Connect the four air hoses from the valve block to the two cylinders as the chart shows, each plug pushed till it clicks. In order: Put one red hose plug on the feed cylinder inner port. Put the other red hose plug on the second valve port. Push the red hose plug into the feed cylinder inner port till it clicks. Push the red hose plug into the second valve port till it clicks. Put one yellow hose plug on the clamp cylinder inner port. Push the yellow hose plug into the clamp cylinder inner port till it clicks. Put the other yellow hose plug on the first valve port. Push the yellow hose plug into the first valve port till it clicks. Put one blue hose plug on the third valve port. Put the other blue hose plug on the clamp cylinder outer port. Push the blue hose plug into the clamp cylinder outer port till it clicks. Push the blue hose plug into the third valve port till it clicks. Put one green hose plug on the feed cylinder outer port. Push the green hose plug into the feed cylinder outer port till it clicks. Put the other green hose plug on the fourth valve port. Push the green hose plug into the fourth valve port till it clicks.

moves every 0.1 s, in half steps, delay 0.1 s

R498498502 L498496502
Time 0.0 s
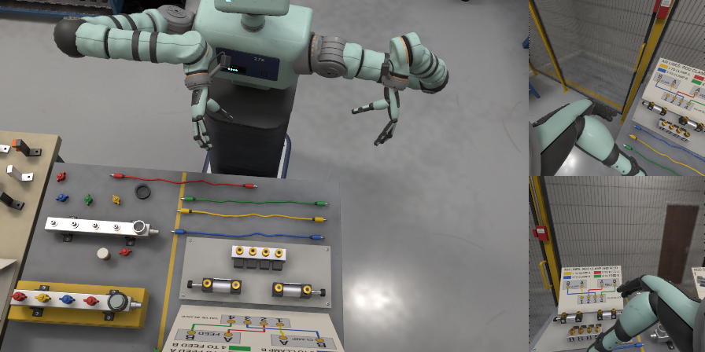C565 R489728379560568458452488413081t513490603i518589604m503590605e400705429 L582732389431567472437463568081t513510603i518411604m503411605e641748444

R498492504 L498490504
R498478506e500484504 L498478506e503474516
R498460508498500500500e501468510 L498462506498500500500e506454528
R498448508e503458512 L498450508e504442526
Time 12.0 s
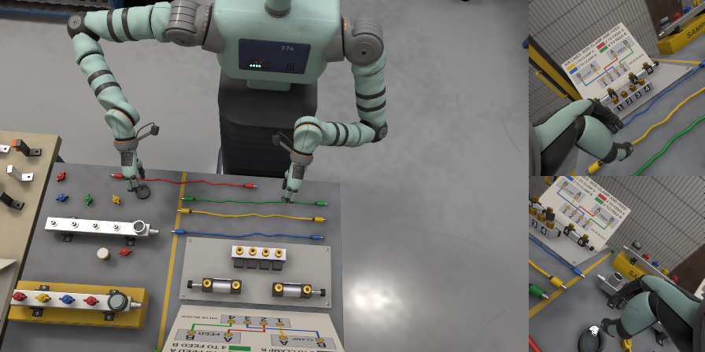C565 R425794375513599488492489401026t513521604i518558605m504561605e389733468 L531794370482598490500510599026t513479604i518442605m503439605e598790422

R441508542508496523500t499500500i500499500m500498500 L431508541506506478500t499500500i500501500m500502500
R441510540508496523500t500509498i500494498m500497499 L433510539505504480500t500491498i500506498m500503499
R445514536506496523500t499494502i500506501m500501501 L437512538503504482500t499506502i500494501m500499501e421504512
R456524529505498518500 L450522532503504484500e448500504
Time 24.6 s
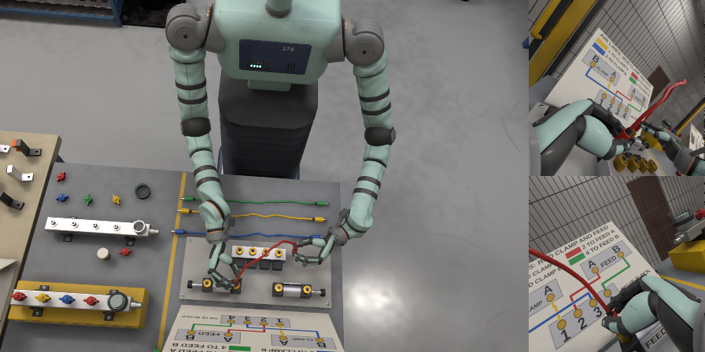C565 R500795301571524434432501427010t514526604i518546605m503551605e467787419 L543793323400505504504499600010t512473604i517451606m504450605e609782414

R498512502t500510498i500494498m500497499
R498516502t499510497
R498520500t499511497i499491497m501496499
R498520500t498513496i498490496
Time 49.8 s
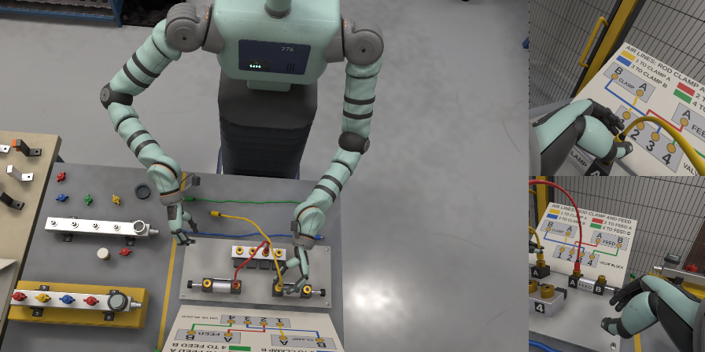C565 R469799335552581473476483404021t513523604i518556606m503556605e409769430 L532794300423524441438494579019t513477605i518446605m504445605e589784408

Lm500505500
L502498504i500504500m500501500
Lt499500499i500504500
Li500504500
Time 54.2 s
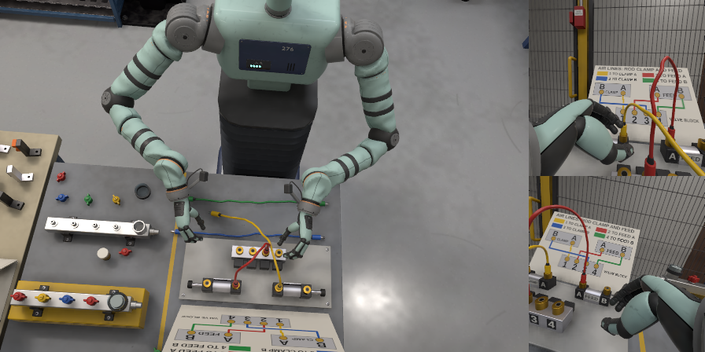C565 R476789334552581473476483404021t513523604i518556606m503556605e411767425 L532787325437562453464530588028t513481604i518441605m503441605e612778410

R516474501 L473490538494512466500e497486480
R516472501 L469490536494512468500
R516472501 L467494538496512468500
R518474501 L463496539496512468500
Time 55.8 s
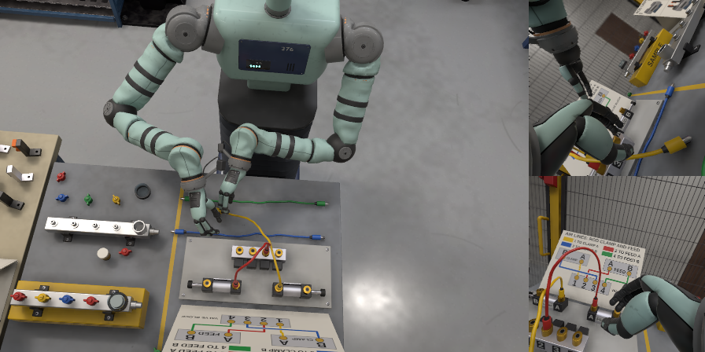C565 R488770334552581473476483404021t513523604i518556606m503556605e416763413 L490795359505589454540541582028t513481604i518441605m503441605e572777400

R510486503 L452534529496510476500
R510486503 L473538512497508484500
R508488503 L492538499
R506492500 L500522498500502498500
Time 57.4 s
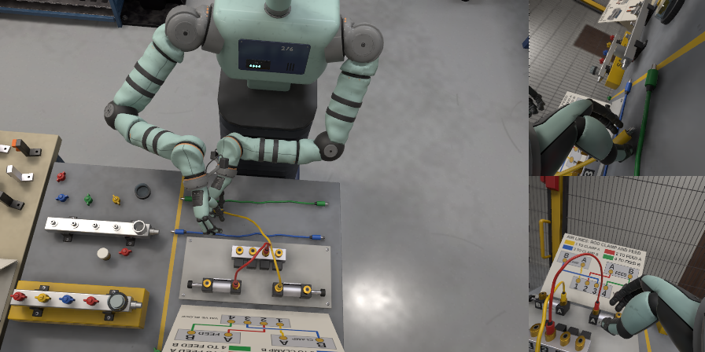C565 R489768334552581473476483404021t513523604i518556606m503556605e417763411 L485814360511588453553534577027t512480604i518441605m503441605e567776399

hold
L502498500t500495500i500505500m500505500
hold
hold
Lt500496500i500505500m500505500
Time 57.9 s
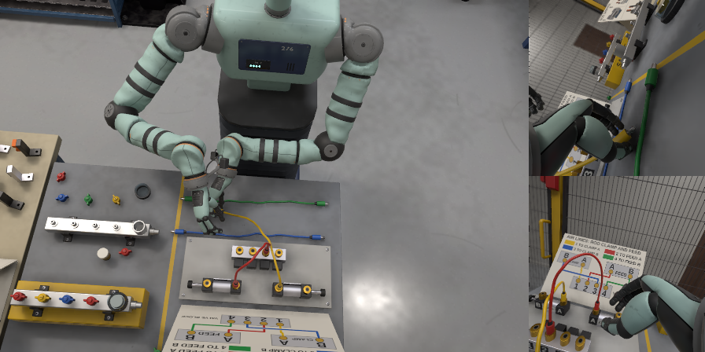C565 R489768334552581473476483404021t513523604i518556606m503556605e417763411 L485814360511588453553534578019t512476604i518445605m503445605e567776399

Li500505500m500505500
L502496502t500497500i500505500m500505500
Lt500501500i500505500m500505500
Lt501497499i500502499m500501499
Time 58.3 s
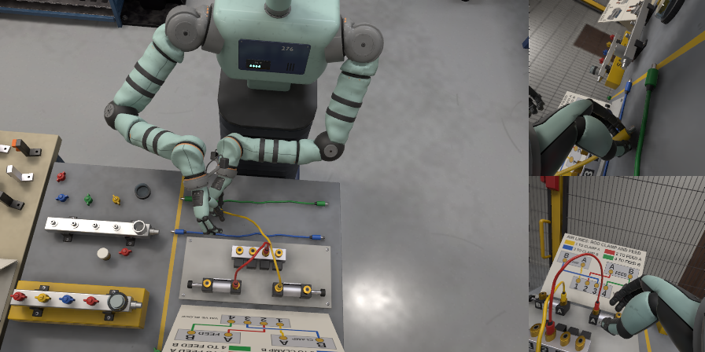C565 R489768334552581473476483404021t513523604i518556606m503556605e417763411 L485814360511588453553534578013t512475605i518449606m503449606e567776399

Lt501488496i500507497m500503498
Lt502479492i499510495m500504497
L502496502t502478492i499512495m501506497
hold
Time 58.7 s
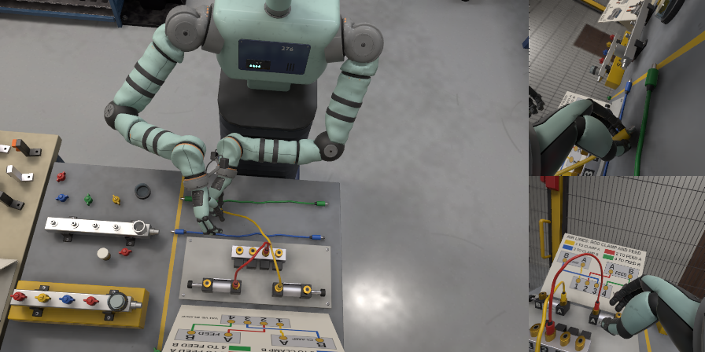C565 R489768334552581473476483404021t513523604i518556606m503556605e417763411 L485814360511588453553534577010t513473604i517450605m503450605e567776399

Lt502481493
L502486502496502498500
L502464502492506493500
L506446498489510489500e508484478
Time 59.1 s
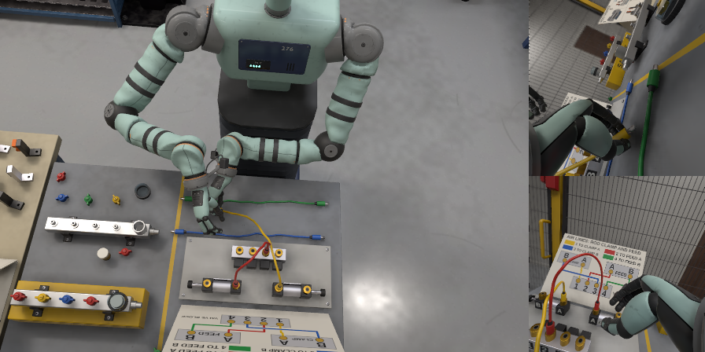C565 R489768334552581473476483404021t513523604i518556606m503556605e417763411 L485810360512586451556535575010t513473604i518450605m504450605e567775398

L516438495483514485500e516476469
L525444488477518480500
L535456480477520478500
L544470475477520478500
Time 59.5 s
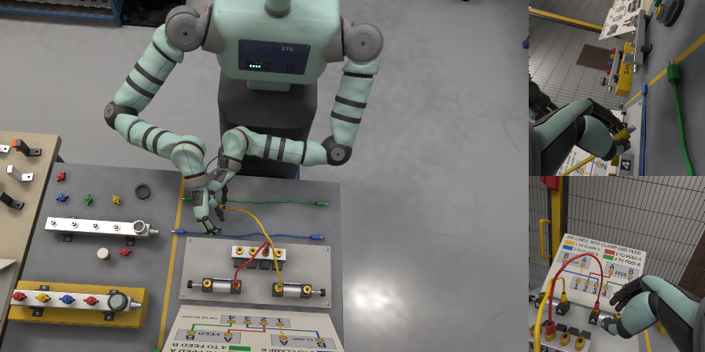C565 R489768334552581473476483404021t513523604i518556606m503556605e417763411 L490799357516576437570536562010t513473604i518450605m504450605e574769391

L548480473475518480500
L550486471475518480500e551454464
L552488470477520478500
L552488470477520478500
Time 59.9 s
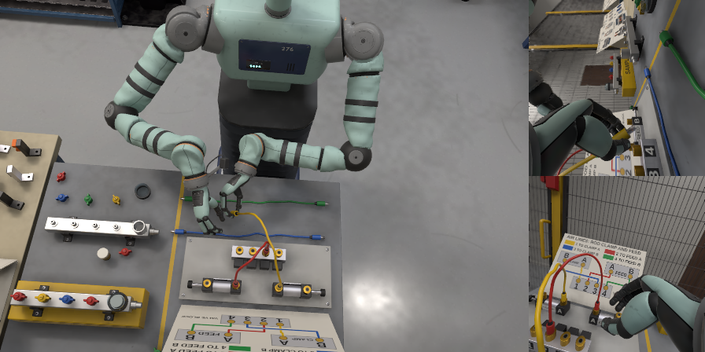C565 R489768334552581473476483404021t513523604i518556606m503556605e417763411 L501795350517560422584534543010t513473604i518450605m504450605e585759383

L552488470477518478500
L554488468477518478500
L552488470477520480500e546442479
L552488470477520480500e541440483
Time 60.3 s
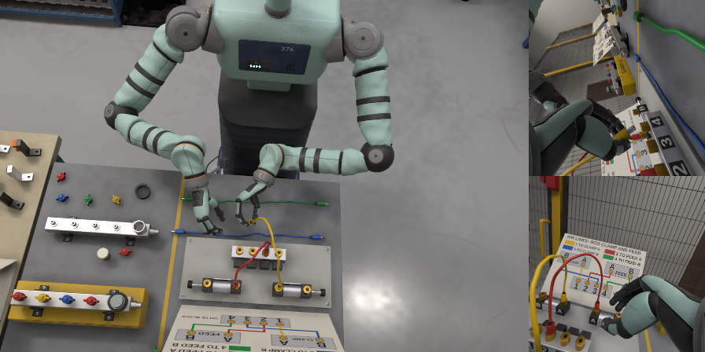C565 R490768334552581473476483404021t513523604i518556606m503556605e417763411 L512792342512542410594525524010t513473604i518450605m504450605e596748379

R502496502 L552488468477520478500e539444489
L554488468477518478500e537446493
L554488468477518478500
L550492468477518480500
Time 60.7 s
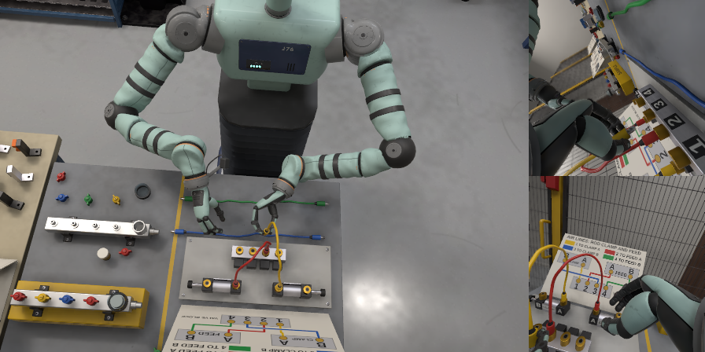C565 R490768334552581473476483404021t513523604i518556606m503556605e417763411 L524790335504524403599511507010t513473604i518450605m504450605e605736377

L547500465479518482500
L536512467485514485500
L520524471491508491500
L510524479496502496500e486508497
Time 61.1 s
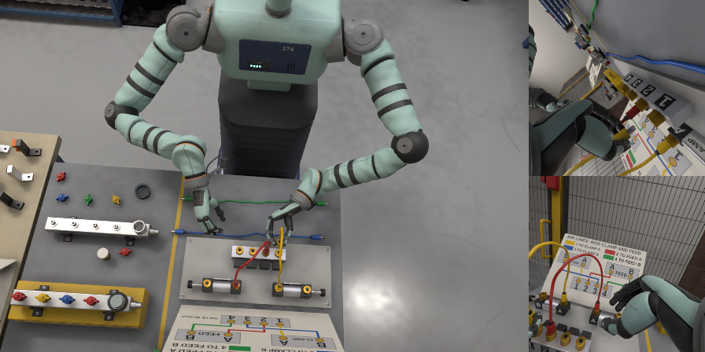C565 R490768334552581473476483404021t513523604i518556606m503556605e417763411 L531792327495512401600501495010t513473604i518450605m504450605e608733378

L503512492500500498500
hold
hold
hold
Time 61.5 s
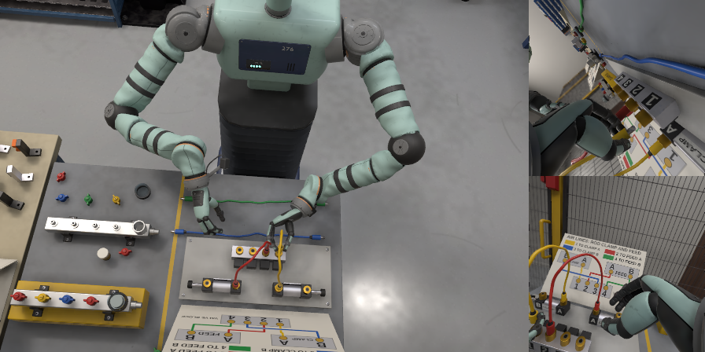C565 R490768334552581473476483404021t513523604i518556606m503556605e417763411 L531794326495512401600500495010t513473604i518450605m504450605e607733377

L502498500506500502500
L500500498514500505500
L500498498516500505500
L500498500512500503500
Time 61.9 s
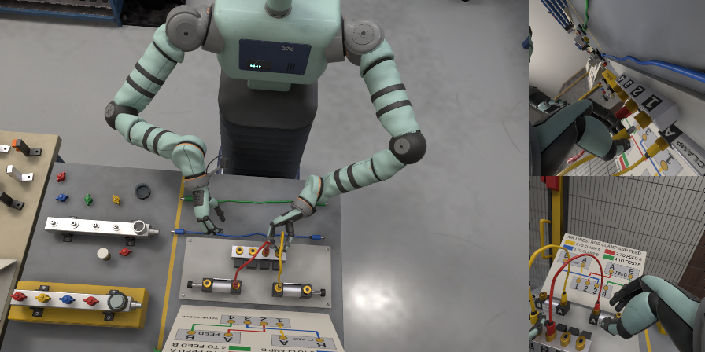C565 R490768334552581473476483404021t513523604i518556606m503556605e417763411 L532795325495520402600503495010t513473604i518450605m504450605e608732377

L500502502
L500506502502500500500
L500508502
L500508502
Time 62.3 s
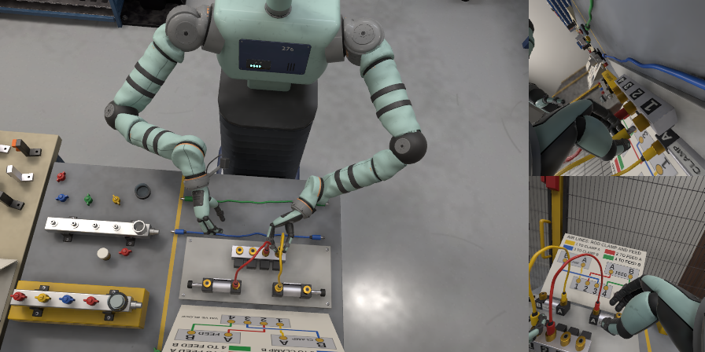C565 R490768334552581473476483404021t513523604i518556606m503556605e417763411 L531797325495523403600504495010t513473604i518450605m504450605e607733377

L502504502
L502500502
hold
hold
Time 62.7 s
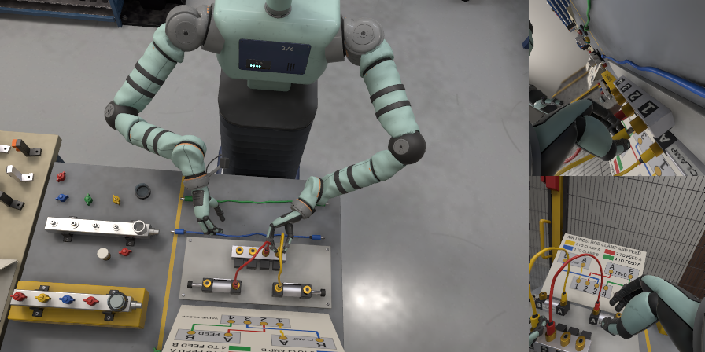C565 R490768334552581473476483404021t513523604i518556606m503556605e417763411 L531797325495523403600504495010t512473604i517450605m504450605e607733377

L502502500
L502506500
L502508502
L502508502t504481493
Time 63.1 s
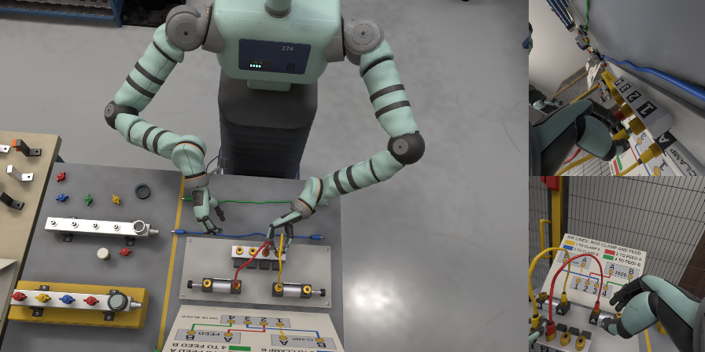C565 R490768334552581473476483404021t513523604i518556606m503556605e417763411 L531798325495522403600504495010t511472604i517450605m504449605e607734378

hold
hold
hold
L502498500t502490497i500506498m500503499
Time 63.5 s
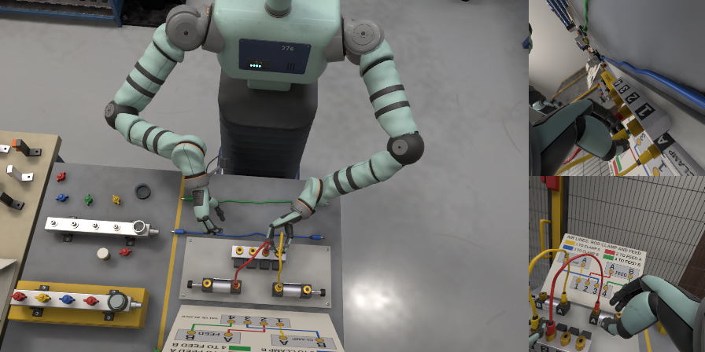C565 R490768334552581473476483404021t513523604i518556606m503556605e417763411 L531799325495522403600504495010t511472604i517450605m504449605e607735378

L502496500t499500500i500501500m500501500
L502494500t500501500i500499500m500499500
L502492500502500502500t500502500i500499500m500498500
L502480500507500509500t500502500i500498500m500497500
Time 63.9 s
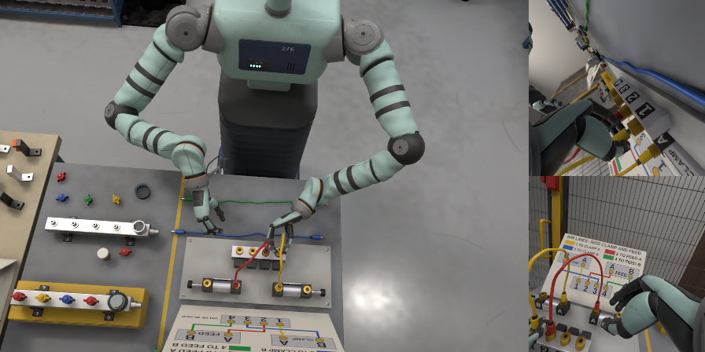C565 R490768334552581473476483404021t513523604i518556606m503556605e417763411 L531798325494524403600504495014t512475604i517448605m504448605e607734378

L502468502515500515500e512476499
L502464504519500519500e514470499
L502466504517500519500i500498500m500499500e518478503
L502478504509500511500t501501500m500499500
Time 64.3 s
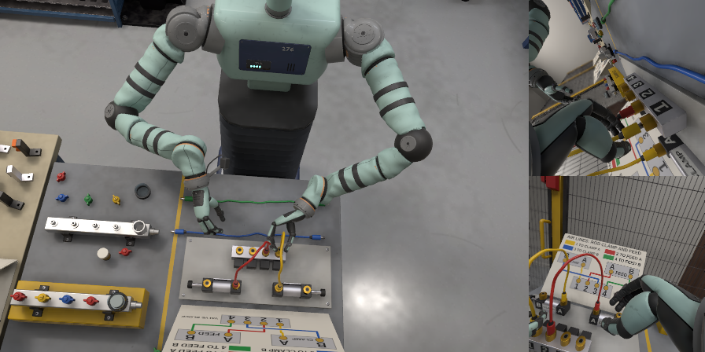C565 R490768334552581473476483404021t513523604i518556606m503556605e417763411 L532792326491534407598518497017t511476604i517447605m504446605e611729378

Li500498500
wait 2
Lt501498500i500502500m499502500
L500498504502500502500t501496500i500505500m499505500
hold
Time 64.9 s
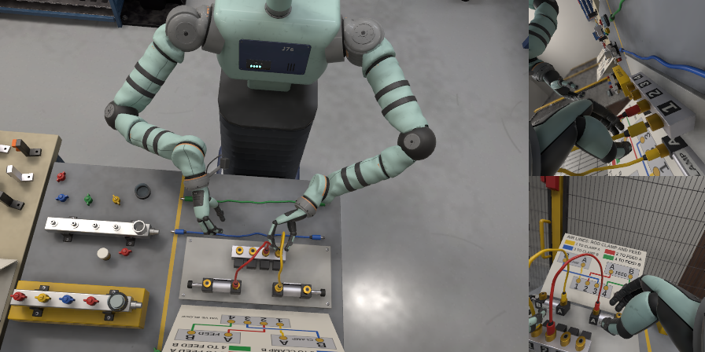C565 R490768334552581473476483404021t513523604i518556606m503556605e417763411 L532791326490535407598519497018t512476604i517446605m504446605e612728378

L500498504i500505500m500505500
Lt500497500i500505500m500505500
Li500505500m500505500
Lt500497501i500505500m500505500
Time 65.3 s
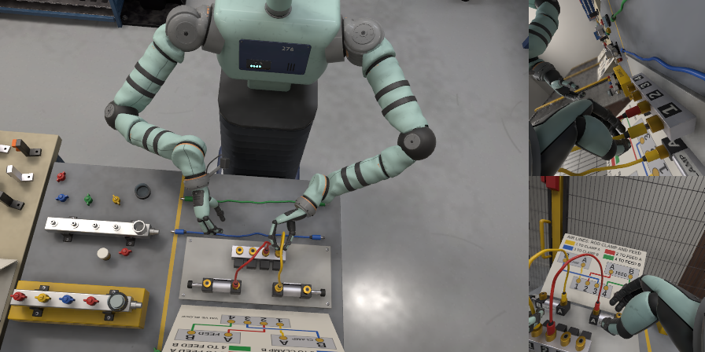C565 R490768334552581473476483404021t513523604i518556606m503556605e417763411 L532792326490536407598520497008t513472604i517452605m503452605e612729378

L500496500t500497501i500506500m500505500
L500498500t500501500i500501500m500506500
L500502500i500500499m500506499
L500506500t500499499i500501499
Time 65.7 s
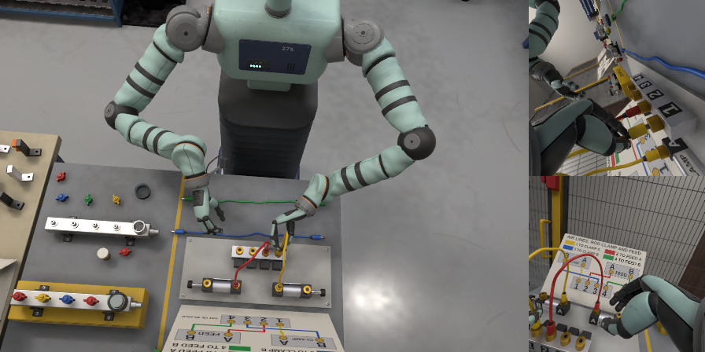C565 R490768334552581473476483404021t513523604i518556606m503556605e417763411 L531792326490536407598520497004t513473605i518455606m503456606e611729378

L500510500t501489498i500507498m501503498
L502512500t502482495i499511496m501503497
L502514502t503478493i499513495m501504497
L504518500i499514494m501505497
